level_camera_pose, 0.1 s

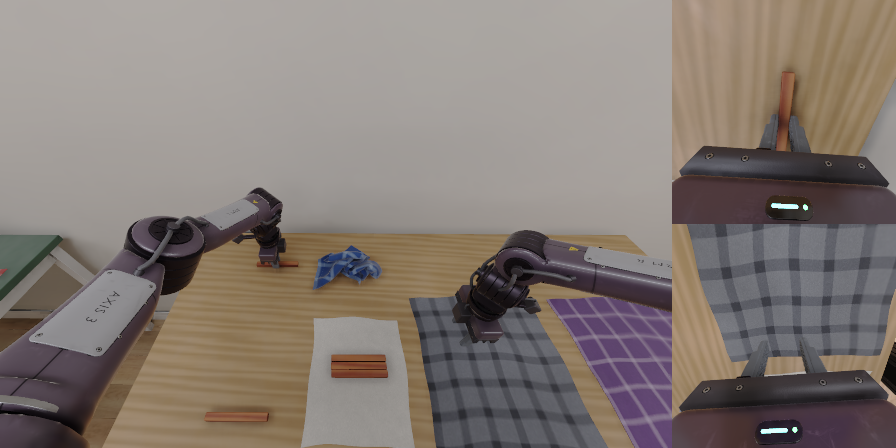R 305 617 246, 0 100 0, 0 0 -100, 44. L -202 693 506, 0 100 7, -1 -7 100, 15. Base. Head 0 45. Camera 1534, 0 71 70, 100 0 0
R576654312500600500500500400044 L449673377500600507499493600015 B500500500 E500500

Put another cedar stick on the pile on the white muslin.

L450671376500600507499493600011
